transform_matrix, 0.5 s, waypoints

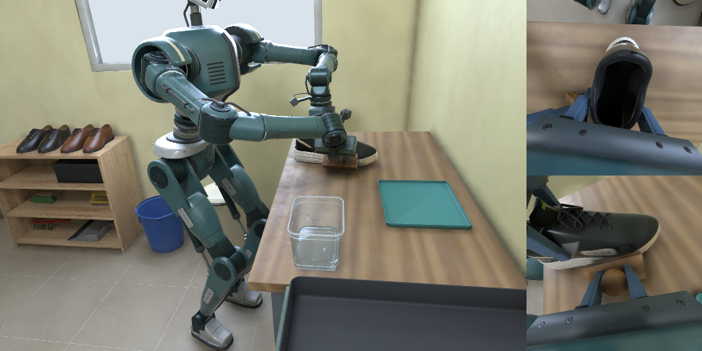R 499 17 53, -12 70 -70, 99 15 -2, 37. L 408 93 75, 0 1 -100, -12 99 1, 69. Base. Camera 853 -1054 517, -46 78 -42, 87 48 -7
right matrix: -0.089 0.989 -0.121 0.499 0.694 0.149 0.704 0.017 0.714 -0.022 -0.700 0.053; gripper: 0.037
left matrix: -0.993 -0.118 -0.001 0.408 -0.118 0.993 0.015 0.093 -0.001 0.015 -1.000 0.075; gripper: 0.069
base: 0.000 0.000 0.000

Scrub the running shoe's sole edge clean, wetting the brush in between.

right matrix: -0.086 0.987 -0.134 0.560 0.688 0.156 0.709 0.029 0.721 -0.031 -0.692 0.051; gripper: 0.000
left matrix: -0.998 -0.057 -0.007 0.405 -0.057 0.998 0.008 0.094 0.007 0.008 -1.000 0.075; gripper: 0.061
